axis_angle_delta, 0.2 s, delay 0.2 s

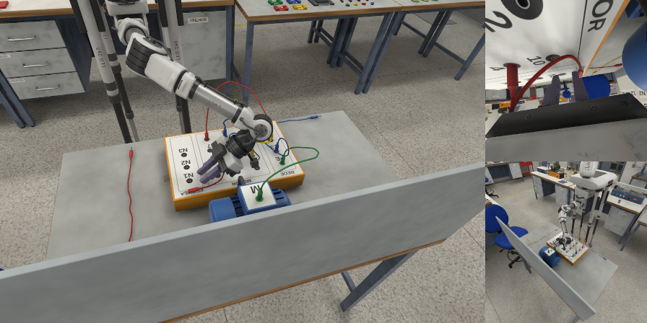R 823 130 84, 3 -76 -65, 100 6 -2, 24. Base. Camera 1361 56 746, -63 23 -74, 29 96 5

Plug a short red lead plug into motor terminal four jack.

position: -0.1 -0.4 -0.7; rotation: -0.35 -0.67 0.66 0.1
base: 0.0 0.0 0.0
